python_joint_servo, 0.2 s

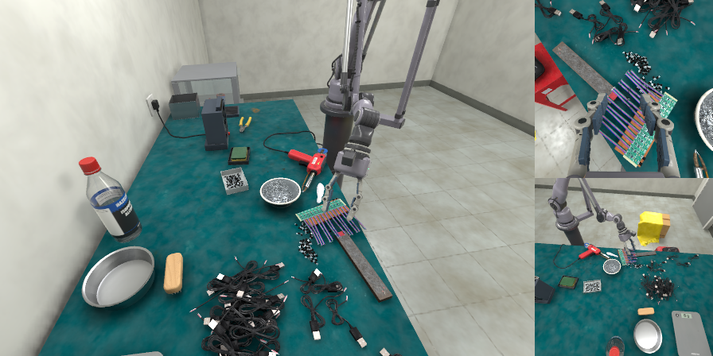R joints -32 39 157 -16 59 30, 476 235 824, 57 8 -82, 13 -99 0, 52. Camera 934 398 1282, -60 -52 -61, -63 77 -4
arm.servo_j([-0.564, 0.672, 2.747, -0.283, 1.026, 0.519])
arm.gripper.move(0.052)

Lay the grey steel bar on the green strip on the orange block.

arm.servo_j([-0.532, 0.695, 2.719, -0.156, 0.981, 0.290])
